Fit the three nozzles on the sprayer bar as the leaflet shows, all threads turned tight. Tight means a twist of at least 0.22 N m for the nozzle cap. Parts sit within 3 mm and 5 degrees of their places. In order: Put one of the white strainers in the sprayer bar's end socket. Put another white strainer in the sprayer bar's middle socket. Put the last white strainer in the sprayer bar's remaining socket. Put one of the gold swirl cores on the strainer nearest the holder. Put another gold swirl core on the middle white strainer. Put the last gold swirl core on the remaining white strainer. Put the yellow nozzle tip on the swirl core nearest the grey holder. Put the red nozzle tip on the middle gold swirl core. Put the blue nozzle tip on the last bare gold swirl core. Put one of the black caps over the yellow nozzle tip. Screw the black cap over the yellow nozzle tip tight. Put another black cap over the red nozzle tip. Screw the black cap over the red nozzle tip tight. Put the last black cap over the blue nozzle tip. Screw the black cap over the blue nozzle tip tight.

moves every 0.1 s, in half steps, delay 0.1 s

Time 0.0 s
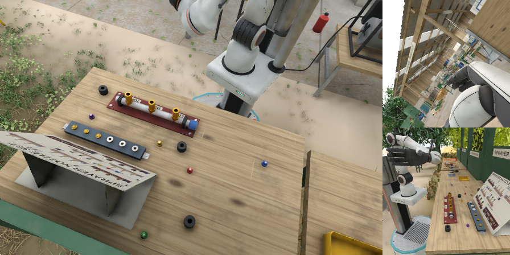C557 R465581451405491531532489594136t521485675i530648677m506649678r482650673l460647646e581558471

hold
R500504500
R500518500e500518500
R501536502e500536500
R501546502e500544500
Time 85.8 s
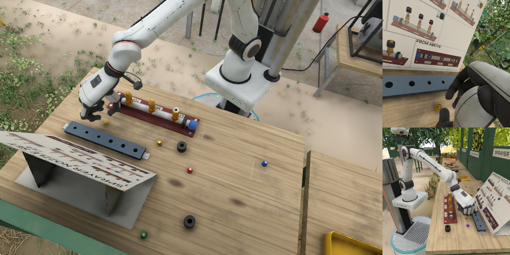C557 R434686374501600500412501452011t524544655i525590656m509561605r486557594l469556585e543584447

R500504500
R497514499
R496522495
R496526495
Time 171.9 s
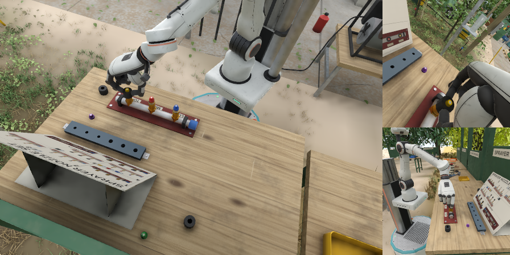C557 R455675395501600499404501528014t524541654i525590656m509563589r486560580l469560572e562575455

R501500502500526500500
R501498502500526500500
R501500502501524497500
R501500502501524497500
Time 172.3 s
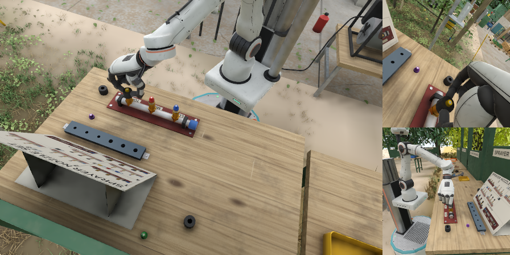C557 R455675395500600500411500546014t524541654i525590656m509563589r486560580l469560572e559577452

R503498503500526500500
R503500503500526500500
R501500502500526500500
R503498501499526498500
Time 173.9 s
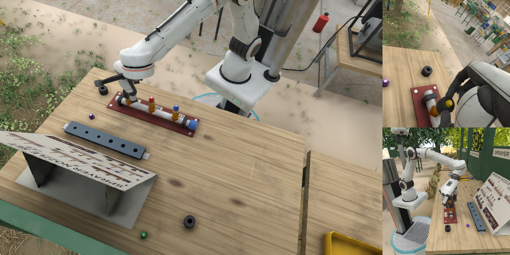C557 R455675395500600500460500591014t520541654i525589656m509563589r486560580l469560572e545586437

R503498503500512500500
R501498502500500500500
hold
hold
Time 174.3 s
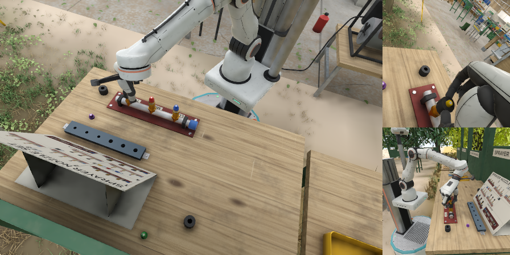C557 R455675395501600501464500593015t521541654i525589656m509564589r485561579l469560572e544587436

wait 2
Rt506513496i501489496
Rt503506498i501495498
Rt500499500i501500500
Rt500499500i500501500
Rt500499500i499502500
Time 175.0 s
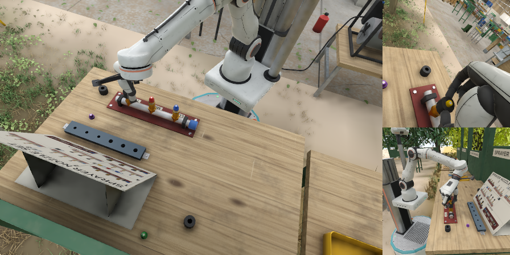C557 R455675395501600501463500593016t520540654i526590656m509564589r485561579l469560572e544586437

Rt500498500i499502500
Rt500496500i499504499
Rt502492502i499509500m500498507r500500504l501498505
Rt502495500i499507500m500499508r500498505l500498504
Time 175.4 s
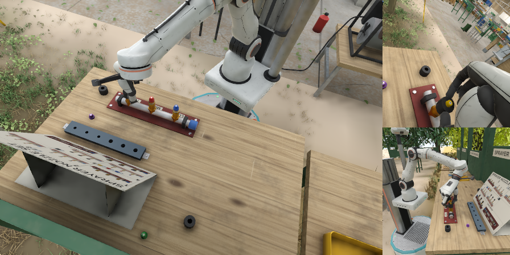C557 R455675395501600501464500593020t520537654i525593656m509564589r485561579l469560572e544587437

Rt502498500m500500508r501497510l500497508
Rm500500508r501499506l500499504
Rt501501500m500499507r500500505
Rm500499505r499500503l501500502
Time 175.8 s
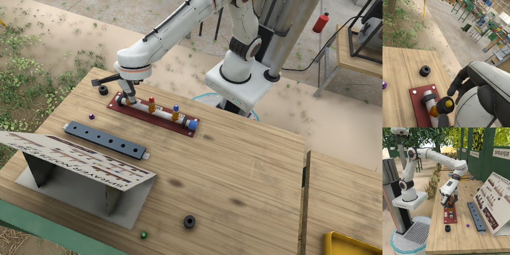C557 R455675395501600501464500593028t522532655i524600656m509563600r486558589l469556580e544587437

Rr500499504
Rr500500503l501500502
Rr500499502l500500502
R503492501500496500500l500500502
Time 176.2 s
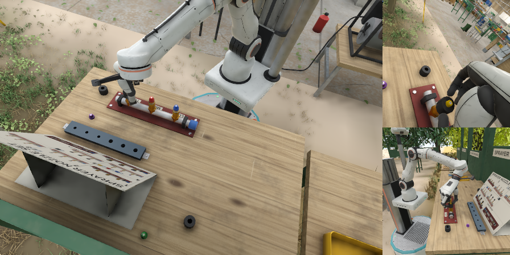C557 R455675395501600501464500593027t523533655i524600656m509562605r486558593l469556582e544587436

R503482501500492500500
R501466502498480501500l501499501
R497454505498466501500l501499501
R484450516500456500500
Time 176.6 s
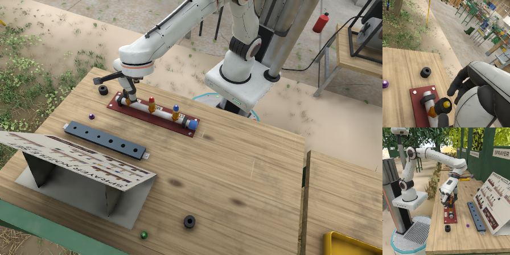C557 R455671395501600500457500590027t523533655i524600656m509562605r486557594l469556584e547585439

R465450527500448500500
R446470539498444501500
R432494550499440503500
R429518553499440503500
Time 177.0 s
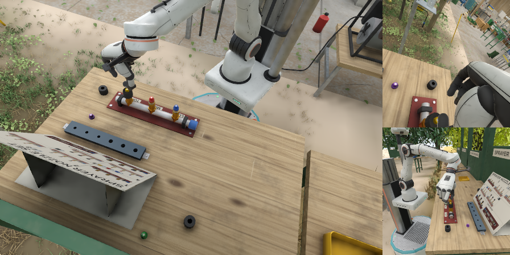C557 R448662400502600500426501568027t523533655i524600656m509562605r486557594l470555584e553579448

R429534553499438503500
R436548549497440503500
R443560544497444505500
R458564533497452505500
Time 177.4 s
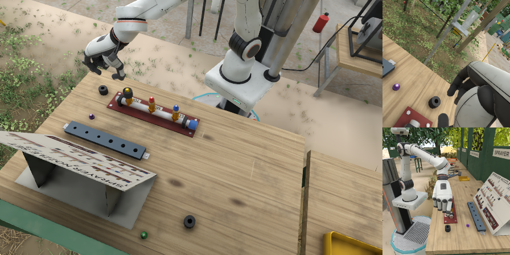C557 R434668409503600501406502533027t523533655i524600656m509562605r486557594l470555584e552578455

R475562521497458503500
R487552513497470503500
R496536506499486503500
R501520502499496503500
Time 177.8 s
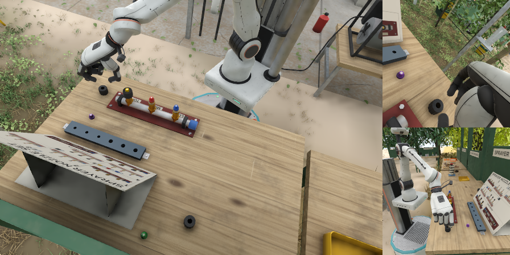C557 R426682415502600500400502496027t523533655i524600656m509562605r486557594l470555584e548579458

hold
hold
hold
R497508499
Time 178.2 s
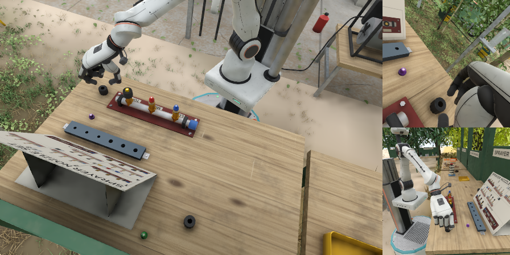C557 R425685415501600500400501494027t523533655i524600656m509562605r486557594l470555584e547579458

R495518497t501501500i500499500
R492526496
R491528497
R495526497
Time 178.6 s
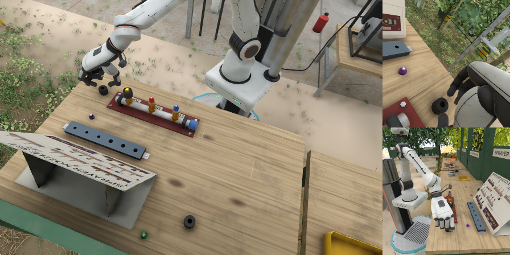C557 R424689415501600500400501494026t524534655i524599656m509562605r486557594l470555584e545580457

R500518500
R503512501
R501508502
hold
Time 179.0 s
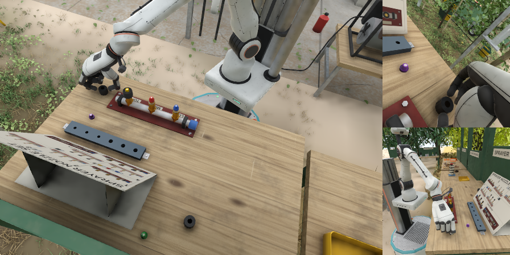C557 R423694414501600500400501494025t524534655i524599656m509562605r486557594l470555584e542582456

hold
Rt500504500i500498501
Rt500506500i500495501
hold
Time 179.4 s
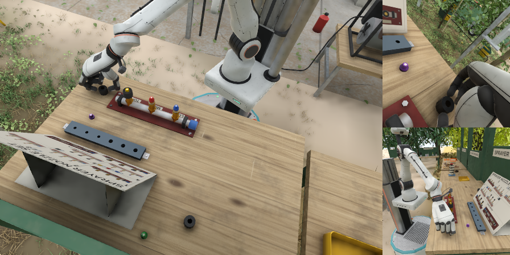C557 R423694414501600500400501494024t524535655i524599656m509562605r486557594l470555584e542582456

Ri501494500
Rt501502500i501494500
Ri501494500
Rt500499499i500498499
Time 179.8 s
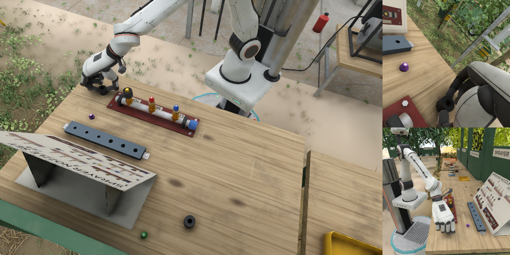C557 R423694414501600500400501494016t524539655i524592657m509562605r486557594l470555584e542582456

Rt500503498i501497497m500500497r500501497l500501498
Rt500506497i501494496m500499495r500500496l501500496
Rr500500496l501501496
Rt500508498i501493498m500500495r500500496l501501496
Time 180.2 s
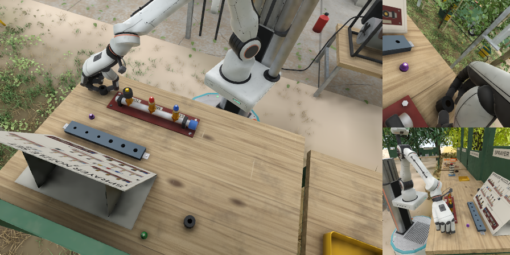C557 R423694414501600500400501494015t524539654i525590656m509562602r486557591l470556582e542582456

Rm500500495r500500496l501501497
Rm500500496r500501496l500501497
Rm500500496r500501496l500501497
Rm500500496r500501496l500501497
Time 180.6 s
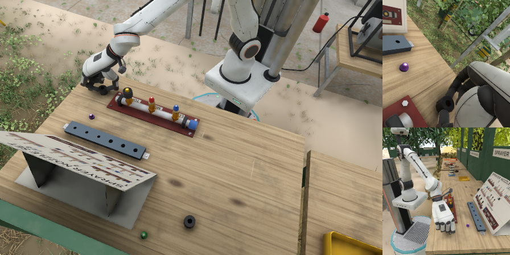C557 R423694414501600500400501494014t524540654i525590656m509561596r486557586l470557577e542582456

R502496499
R503490501t501507498m500501497r499501497l500501497
R503482501500498500500
R504474501500484500500m500502498r500502498l500501498
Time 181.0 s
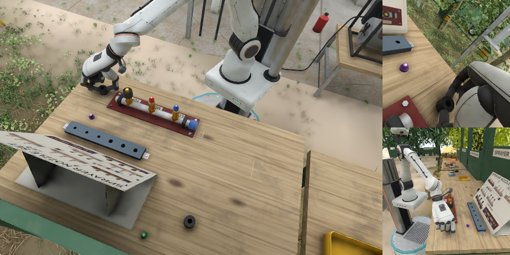C557 R423694414501600500400501494015t524540654i525590656m509562591r486558582l470558574e542582456

R506466498500472500500
R509462497500466500500r500502499
R513460494498462501500
R515460493498462501500
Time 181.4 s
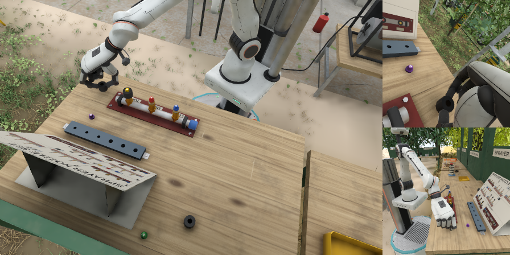C557 R424687414501600500403501476015t524540654i525590656m509563589r486560580l469559572e545580458

R522458491499460498500
R529456486499456498500
R532452483497454499500
R541448478497448499500
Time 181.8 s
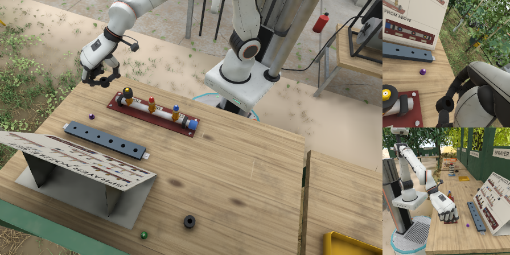C557 R429678411500600501415501448015t524540654i525590656m509564589r486560580l469559572e548579461

R551444475497440499500
R559444470499432498500
R565446466499426496500
R570448462499422496500
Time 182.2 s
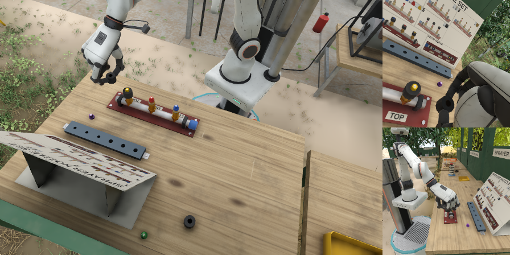C557 R439667406499600500446500416015t524540654i525590656m509564589r486560580l469559572e551577462

R572454462499422496500
R577460458498422494500
R577468460500424494500
R579474459501424496500
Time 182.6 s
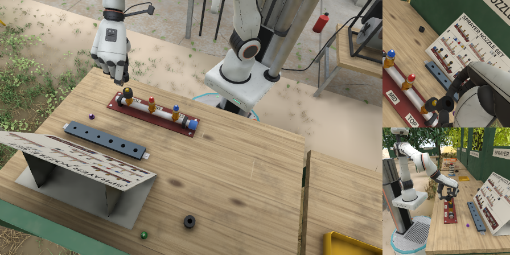C557 R454657397499600499501499400015t524540654i525590656m509564589r486560580l469559572e548579461

R579484459503426495500
R573498461503430495500
R565514466503436495500
R551528475502442493500
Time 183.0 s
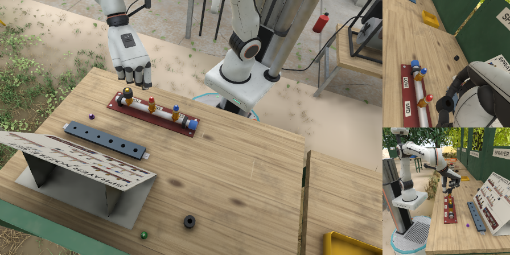C557 R470653389498600499553500415015t524540654i525590656m509564589r486560580l469559572e544581455

R532538483503448495500
R516540492501458496500
R509536497501468496500
R504526501501482497500
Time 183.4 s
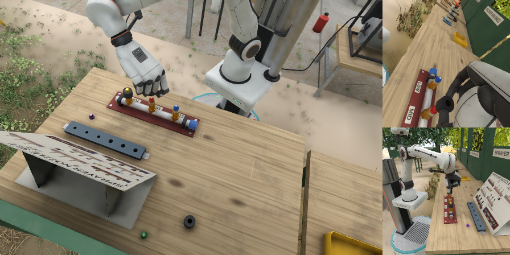C557 R478660385500600499582500442015t524540654i525590656m509564589r486560580l469559572e539585449

R503518501
R503508503
hold
hold
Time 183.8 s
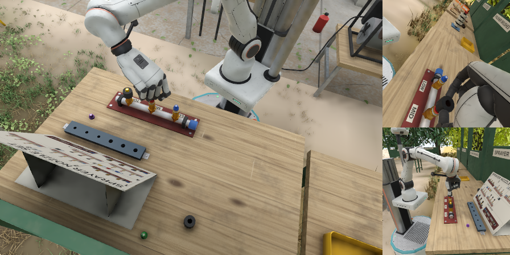C557 R478665385501600500586499449015t524540654i525590656m509564589r486560580l469559572e537586447

hold
R501502502
R499506503
R499510503
R501510502
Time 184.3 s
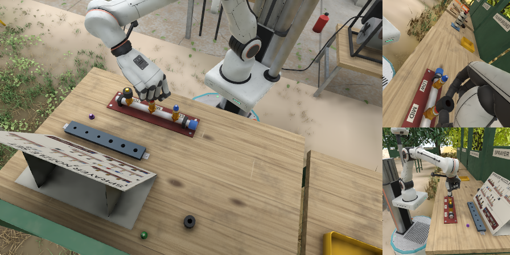C557 R478665385501600500586499449015t524540654i525590656m509564589r486560580l469559572e536587447

R503510501
R503508501
R503508501
R501510502
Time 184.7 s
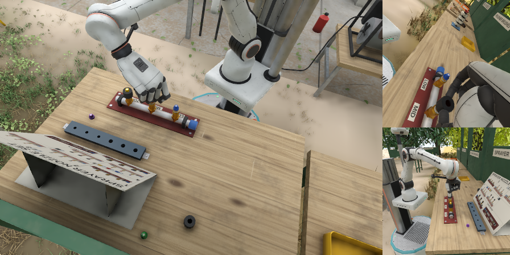C557 R478668385501600500586499449015t524540654i525590656m509564589r486560580l469559572e536587447

R501510502
R501510502
R503510501
R503508501
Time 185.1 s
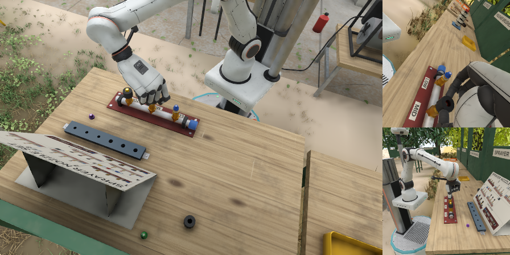C557 R478671385501600500586499449015t524540654i525590656m509564589r486560580l469559572e536587447

R503506501
R501506502
R501506502
R501506502
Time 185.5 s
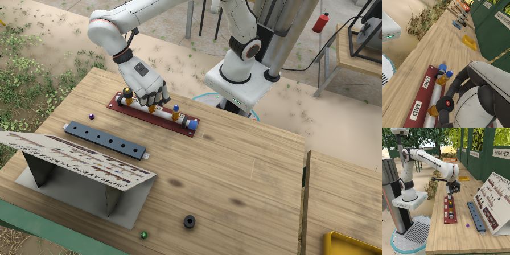C557 R478673385501600500586499449015t524540654i525590656m509564589r486560580l469559572e536587446

hold
R503502501
hold
R501498502
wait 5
R501500502500526500500
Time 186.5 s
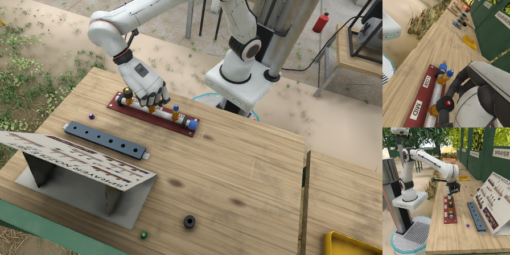C557 R478673385501600500586499449015t524540654i525590656m509564589r486560580l469559572e535588446

R499500503500556500500t501511496i502489496l500500501
R499498504500582500500t501513496i502487495
R499498504500598500500t501514495i502486494
R499498504499598503500l501500500
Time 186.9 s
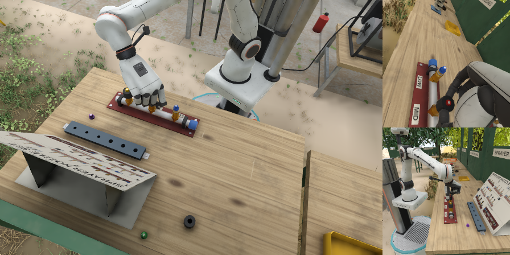C557 R478673385502600501562500421015t524541654i525590656m509564589r486561580l469559573e542583452

R499498504497594505500t502514495r499501499
R500498506497588505500
R502498506497578503500
R502498506499572503500
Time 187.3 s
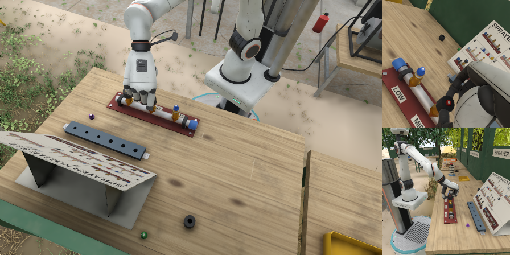C557 R477673385502600501496501400014t525541654i525590656m509564589r485561580l469560572e560575461

R501498504499562504500
R501498504499554504500
R501498504501548502500
R503498503501544502500
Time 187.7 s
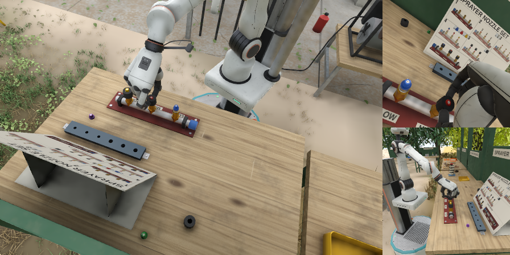C557 R477673386502600500450501413014t525541654i525590656m509564589r485561580l469560572e573573466

R503498503501540502500
R503498503501538502500
R503500503501538502500
R503500503501538502500
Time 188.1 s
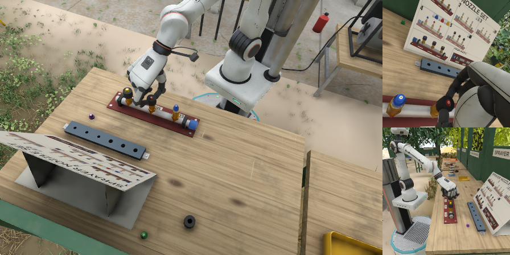C557 R477674386502600500426501433014t525541654i525590656m509564589r485561580l469560572e577573469

R503498503502538499500
R503500503502540499500
R503500503503542501500
R503500503503548501500
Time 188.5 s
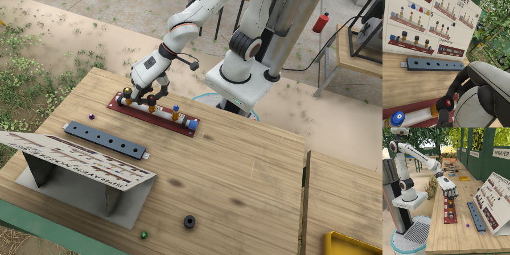C557 R478674387502600499409501458014t525541654i525590656m509564589r485561580l469560572e579573469

R503500503502556499500
R503500503500562500500
R503500503503576501500
R505500503502590499500
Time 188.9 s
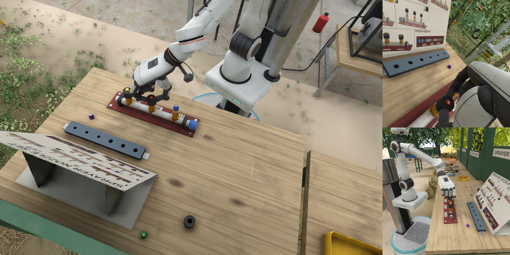C557 R478674387501600499400501491014t525541654i525590656m509564589r485561580l469560572e576573466

R504500501502598499500
R504500501502602499500
R504500501503602497500
R503500501501602496500
